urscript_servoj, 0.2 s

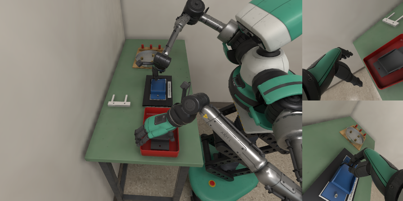R joints 126 25 -119 103 90 -105 151, 486 -156 94, 2 -7 -100, 14 -99 7, 0, tips 15 39 124, 24 54 126, 6 53 126, -10 43 56, -22 41 51. L joints 93 83 -67 129 73 -78 46, 464 280 169, 0 0 -100, -100 1 0, 96, tips 15 10 124, 21 -102 125, 4 -104 125, -12 -104 121, -28 -102 104. Torso joints 212. Base. Camera 448 622 695, 6 -70 -71, -100 -7 -2
servoj([2.1909, 0.4349, -2.0710, 1.7965, 1.5740, -1.8410, 2.6400]) # right
rq_move(255) # right
set_thumb([0.015, 0.039, 0.124]) # right
set_index([0.024, 0.054, 0.126]) # right
set_middle([0.006, 0.053, 0.126]) # right
set_ring([-0.010, 0.043, 0.056]) # right
set_little([-0.022, 0.041, 0.051]) # right
servoj([1.6240, 1.4437, -1.1629, 2.2512, 1.2794, -1.3577, 0.8062]) # left
rq_move(0) # left
set_thumb([0.015, 0.010, 0.124]) # left
set_index([0.021, -0.102, 0.125]) # left
set_middle([0.004, -0.104, 0.125]) # left
set_ring([-0.012, -0.104, 0.121]) # left
set_little([-0.028, -0.102, 0.104]) # left
set_torso([0.212])
set_base([0.000, 0.000, 0.0000])

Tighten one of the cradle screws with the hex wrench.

servoj([2.1951, 0.3884, -2.1269, 1.7498, 1.6366, -1.8097, 2.6902]) # right
set_thumb([0.015, 0.054, 0.118]) # right
set_index([0.022, 0.047, 0.123]) # right
set_middle([0.005, 0.045, 0.122]) # right
servoj([1.6251, 1.4444, -1.1617, 2.2517, 1.2814, -1.3583, 0.8062]) # left
set_thumb([0.015, 0.011, 0.124]) # left
set_index([0.021, -0.103, 0.126]) # left
set_middle([0.004, -0.103, 0.126]) # left
set_little([-0.028, -0.103, 0.103]) # left
set_torso([0.211])
set_base([0.000, 0.000, 0.0001])
